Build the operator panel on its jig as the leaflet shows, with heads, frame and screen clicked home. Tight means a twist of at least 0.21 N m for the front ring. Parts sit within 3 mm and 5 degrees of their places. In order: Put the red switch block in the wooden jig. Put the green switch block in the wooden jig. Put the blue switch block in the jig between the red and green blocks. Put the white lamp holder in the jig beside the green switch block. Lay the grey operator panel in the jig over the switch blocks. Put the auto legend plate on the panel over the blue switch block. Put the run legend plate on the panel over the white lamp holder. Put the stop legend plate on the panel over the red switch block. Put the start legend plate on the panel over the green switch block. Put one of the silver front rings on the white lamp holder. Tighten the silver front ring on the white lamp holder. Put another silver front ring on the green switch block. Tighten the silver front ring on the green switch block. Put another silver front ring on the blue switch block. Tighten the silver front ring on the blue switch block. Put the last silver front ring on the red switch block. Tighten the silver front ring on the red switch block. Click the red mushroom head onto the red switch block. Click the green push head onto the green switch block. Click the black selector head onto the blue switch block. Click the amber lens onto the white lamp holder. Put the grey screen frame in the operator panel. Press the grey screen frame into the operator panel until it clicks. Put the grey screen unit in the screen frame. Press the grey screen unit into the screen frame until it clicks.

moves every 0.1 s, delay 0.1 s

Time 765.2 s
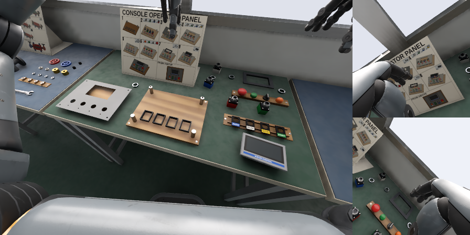C554 R590533335500600500506500600096t517487622i529606624m506607625r482607621e618516230 L497539370499600500494500400096t517513622i529394623m506393625r482393621e419518307 E503554

hold
L501500499
L503501498499500497500
L507503496498500494500
L511505493496499490500
L515506490494499486500
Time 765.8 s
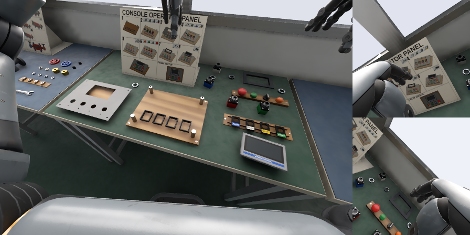C554 R590533335500600500506500600096t517487622i529606624m506607625r482607621e618516230 L498540369503600499494499400096t517513622i529394623m506393625r482393621e418519307 E503554

L520506487492498482500
L523505484489497478500e492514501
L525502480486496474500e489517500
L525497477482495470500e488520500
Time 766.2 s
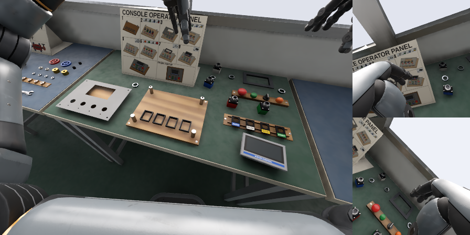C554 R590533335500600500506500600096t517487622i529606624m506607625r482607621e618516230 L507542364525596489495490401096t517513622i529394623m506393625r482393621e416524308 E503554

L524491476478493467500e486524499
L521484475474491465500e486525498
L517476476470489463500e486527497
L511468478464488462500e484531495
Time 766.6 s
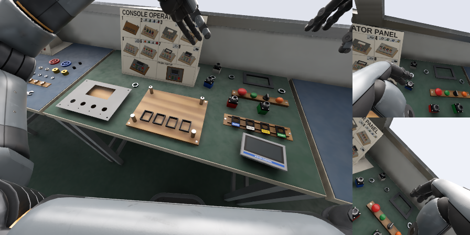C554 R590533335500600500506500600096t517487622i529606624m506607625r482607621e618516230 L520537351570563467493460409096t517513622i529394623m506393625r482393621e411534308 E503554

L502462483459488461500e484532493
L491457490454488460500e482532490
L480456498449488460500e482534487
L469457507443489460500e482535484
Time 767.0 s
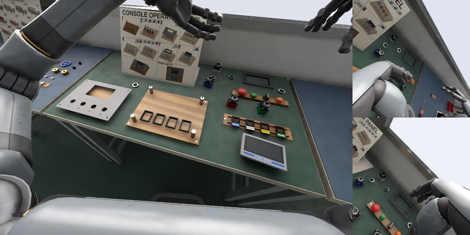C554 R590533335500600500506500600096t517487622i529606624m506607625r482607621e618516230 L522519344594492466473423443096t517513622i529394623m506393625r482393621e403547304 E503554

L459462516440492461500e481531481
L449470524437494461500
L441482530434496460500
L434494533433498459500
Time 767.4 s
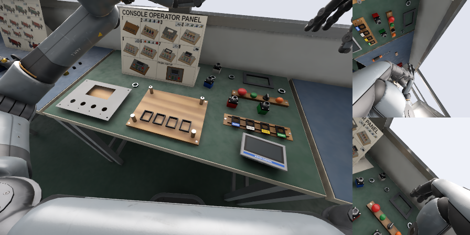C554 R590533335500600500506500600096t517487622i529606624m506607625r482607621e618516230 L508502350576436509436423500096t517513622i529394623m506393625r482393621e395560296 E503554

L429505534438498460500e479525466
L425512532447494464500e478519462
L424518526458489471500e478511460
L426523519466486478500e478504458
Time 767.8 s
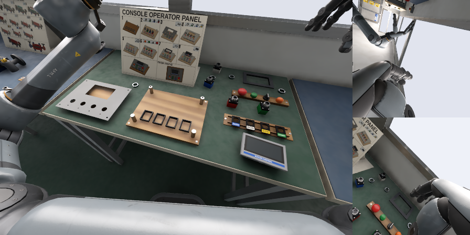C554 R590533335500600500506500600096t517487622i529606624m506607625r482607621e618516230 L474501368532450581408504539096t517513622i529394623m506393625r482393621e386570282 E503554

L434530513470485484500e479498458
L446536506470486489500e481493458
L459542499469488493500e484488461
L472550491467491496500e487484464
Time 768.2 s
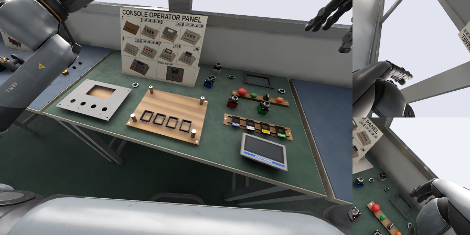C554 R590533335500600500506500600096t517487622i529606624m506607625r482607621e618516230 L444514375506490599409541509096t517513622i529394623m506393625r482393621e377568264 E503554

L479553485466492497500e490481469
L481553482464492497500e492483473
L478547480464490494500e495487479
L473537478465487491500e497492484
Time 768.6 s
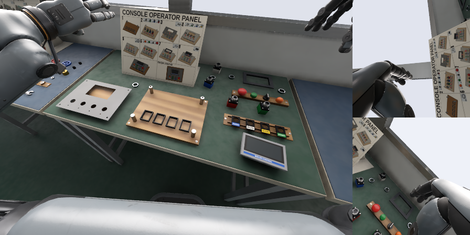C554 R590533335500600500506500600096t517487622i529606624m506607625r482607621e618516231 L433539370494540592412542476096t517513622i529394623m506393625r482393621e372561250 E503554

L471527477468486490500e498497488
L471520475471486489500
L473517473473486489500
L477513472476488490500
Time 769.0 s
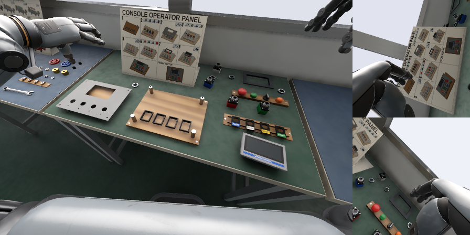C554 R590533335500600500506500600096t517487622i529606624m506607625r482607621e618516230 L420554359489579561426535442096t517513622i529394623m506393625r482393621e371560244 E503554

L481510472478489492500
L484508472479490493500
L486506473481492494500
L488504475484493495500
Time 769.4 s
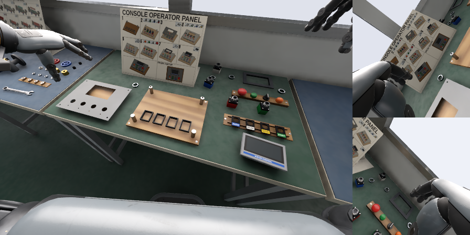C554 R590533335500600500506500600096t517487622i529606624m506607625r482607621e618516230 L412560345493595529441520421096t517513622i529394623m506393625r482393621e371561240 E503554

L491503477486494496500
L493502480489495497500
L494501484491496497500
L495500488493497498500
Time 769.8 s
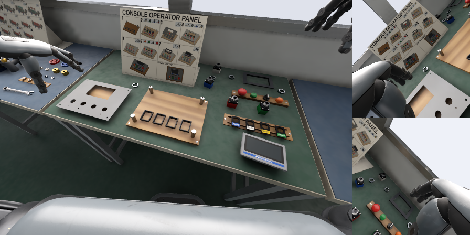C554 R590533335500600500506500600096t517487622i529606624m506607625r482607621e618516230 L408562334498600508450506414096t517513622i529394623m506393625r482393621e371562238 E503554

L497500492495499499500
L498500496497499499500
L499499499
hold
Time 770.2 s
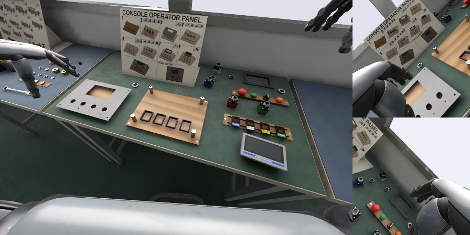C554 R590533335500600500506500600096t517487622i529606624m506607625r482607621e618516230 L407562329500600500452500412096t517513622i529394623m506393625r482393621e371562238 E503554

hold
hold
R500497500e500498500 L500498500
R500493500e500493500 L500493500e500491500
R500489500e500488500 L500488500e500486500
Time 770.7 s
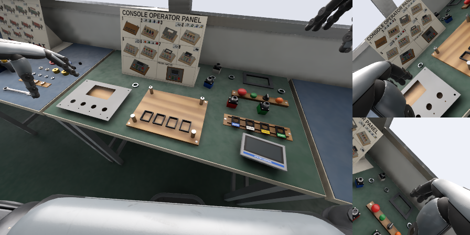C554 R590532335500600500506500600096t517487622i529606624m506607625r482607621e618516230 L407562329500600500452500412096t517513622i529394623m506393625r482393621e371562238 E503554

R500485500e500484500 L500485500e500484500
R500481500e500482500 L500481500e500481500
R500477500e502484504 L500477500e500478501
R500475500e504487507 L500475500e500477502
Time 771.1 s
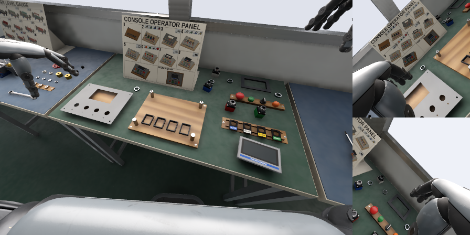C554 R590532335500600500506500600096t517487622i529606624m506607625r482607621e618516230 L406561329500600500452500412096t517513622i529394623m506393625r482393621e371562238 E503554

R500476500e503485505 L501476500e500478502
R500479500e501482501 L501479499e500479501
R500479500e501481501 L500480499e500480500
R500479499e500479499 L499480500e500479500
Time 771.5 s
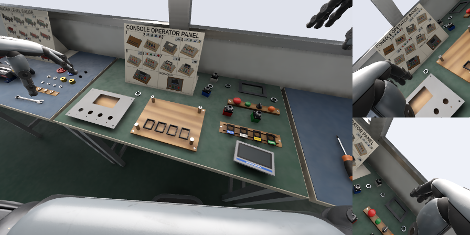C554 R590531335500600500506500600096t517487622i529606624m506607625r482607621e619518232 L407560329500600500452500412096t517513622i529394623m506393625r482393621e371561238 E503554

R500479500e500480500 L500480500e500479501
R500480500e500480500 L500480500e500480501
R500482500e499479499 L500481500e500481500
R500482500e500480499 L500482500e500481500
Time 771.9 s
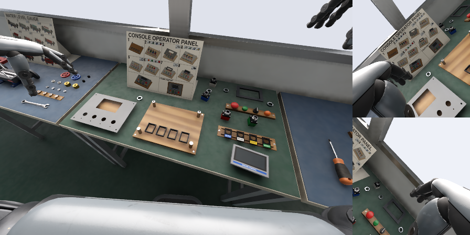C554 R590531335500600500506500600096t517487622i529606624m506607625r482607621e619519232 L407560329500600500452500412096t517513622i529394623m506393625r482393621e371562238 E503554

R500480500e501482501 L500480499e500480501
R500479500e500480501 L500479500e500480501
R500481500e500479499 L500481500e500480500
R500479500e500479500 L500480500e500479500
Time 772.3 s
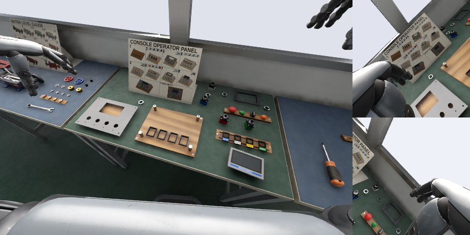C554 R590531335500600500506500600096t517487622i529606624m506607625r482607621e619519232 L407560329500600500452500412096t517513622i529394623m506393625r482393621e371562238 E503554

R500480500e499478499 L500480500e500479500
R500480500e500480500 L500479500e500479501
R500481500e500479499 L500481500e500480500
R500478500e500479500 L500479500e500479500
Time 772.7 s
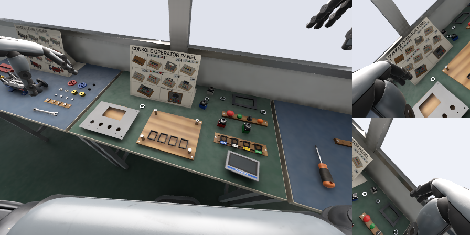C554 R590531335500600500506500600096t517487622i529606623m506607625r482607621e619518232 L407560329500600500452500412096t517513622i529394623m506393625r482393621e371561238 E503554

R500478500e500480501 L500479499e500479500
R500480500e500480500 L500479499e500480501
R500480500e500480500 L500480500e500480501
R500480500e500480500 L500480500e500479501
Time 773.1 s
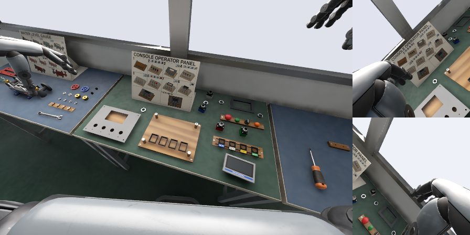C554 R590531335500600500506500600096t517487622i529606624m506607625r482607621e619518232 L407560329500600500452500412096t517513622i529394623m506393625r482393621e371561238 E503554

R500481500e500479499 L500481500e500480500
R500480500e500479499 L500480500e500479500
R500479500e499478499 L500480500e500479500
R500483500e498476496 L500483500e500481500
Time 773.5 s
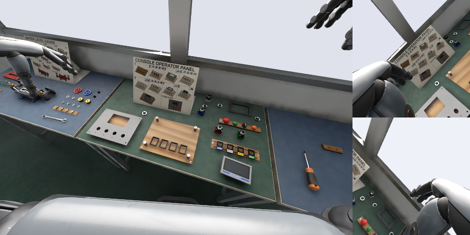C554 R590531335500600500506500600096t517487622i529606624m506607625r482607621e619518232 L407560329500600500452500412096t517513622i529394623m506393625r482393621e371561238 E503554

R500487500e496474492 L500487500e501484498
R500491500e497482495 L500491500e500489499
R500496499e499493498
L500499500
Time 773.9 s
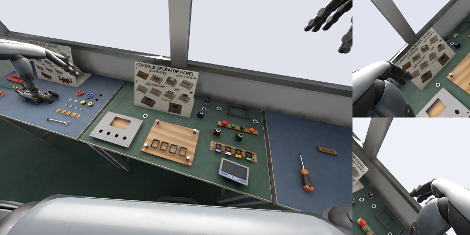C554 R590533335500600500506500600096t517487622i529606623m506607625r482607621e618516230 L407562329500600500452500412096t517513622i529394623m506393625r482393621e371562238 E503554

hold
hold
hold
hold
B495500507
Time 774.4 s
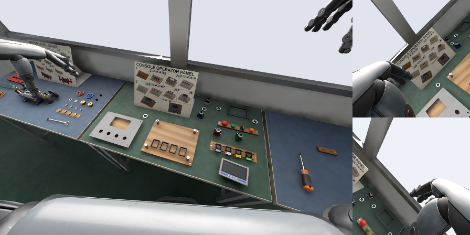C554 R590533335500600500506500600096t517487622i529606623m506607625r482607621e618516230 L407562329500600500452500412096t517513622i529394623m506393625r482393621e371562237 E503554

B484500521
R499499498 L499499497 B472499540
R497497494 B461498556
L496497491 B454497565
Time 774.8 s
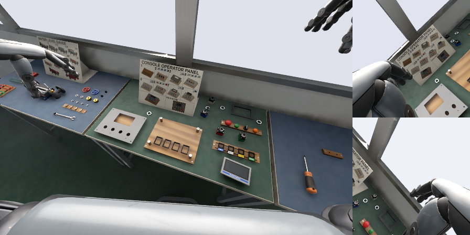C554 R590534335499600499506501600096t517487622i529606623m506607625r482607621e617516228 L406562329500600499452499412096t517513622i529394623m506393625r482393621e370562235 E503554

R497496493 B451497566
L500499497 B452497563
B457498557
B466498545
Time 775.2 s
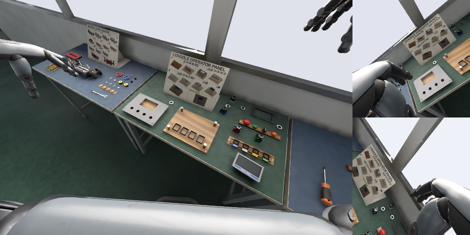C554 R589532335500600500506500600096t517487622i529606623m506607625r482607621e620517232 L406562329501600501452501412096t517513622i529394623m506393625r482393621e372562238 E503554

B477499529
R502502505 L502501505 B489500512
R502501504 L502501506
hold
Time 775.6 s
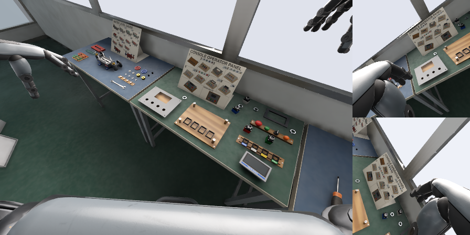C554 R589532335500600500506500600096t517487622i529606623m506607625r482607621e619517232 L406562329500600501452501412096t517513622i529394623m506393625r482393621e371563239 E503554

hold
hold
R499499497
hold
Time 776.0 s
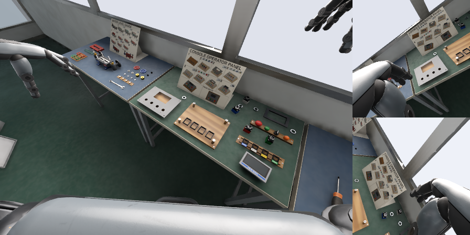C554 R590533335500600499506501600096t517487622i529606623m506607625r482607621e618516229 L407562329500600500452500412096t517513622i529394623m506393625r482393621e371562237 E503554

hold
L500501502
hold
hold
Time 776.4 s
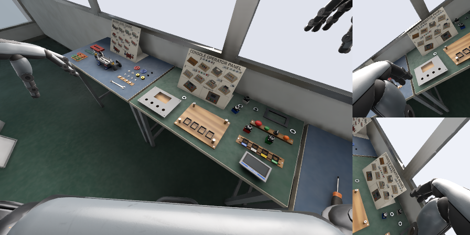C554 R590533335500600500506500600096t517487622i529606623m506607625r482607621e618516230 L407562329500600500452500412096t517513622i529394623m506393625r482393621e371562237 E503554

Rr500499500
Rr502482501
Rr504452490
Rr505439462
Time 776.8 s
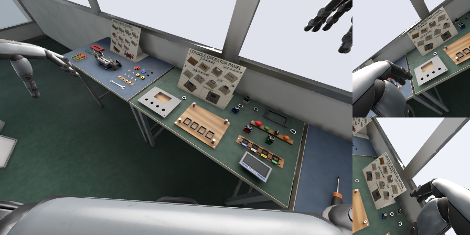C554 R590533335500600500506500600096t517487622i529606623m506607625r482605621e618516230 L407562329500600500452500412096t517513622i529394623m506393625r482393621e371562237 E503554

Rr503458451
hold
Rr500498482
Rr500500492 L500499499
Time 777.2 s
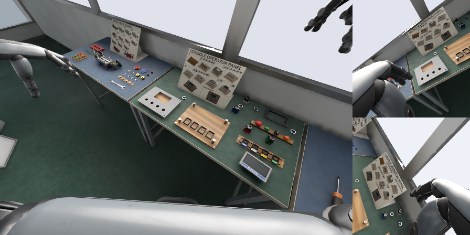C554 R590533335500600500506500600096t517487622i529606623m506607625r487541575e618516230 L407562329500600500452500412096t517513622i529394623m506393625r482393621e371562237 E503554

R500501500t500502501i500498501m500498500
R501508502500498500500t500507502i499493501m500492500r500500498
R503518503500496500500t500511502i499489501m500488500
R506532505500493500500t500510501i499488500m500488500
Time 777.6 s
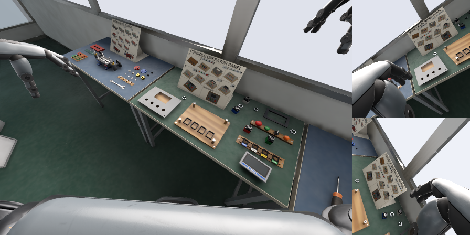C554 R590534335500600500505500600096t517490623i529602625m506604625r487541567e618515230 L407562329500600500452500412096t517513622i529394623m506393625r482393621e371562237 E503554

R509543507500490500500t500512500i499489500m500488500
R510552509500488500500t500510500i499489500m500488500
R512559510501487500500t500510500i500495500m500495500
R512563510501487500500t500504500i500496500m500496500
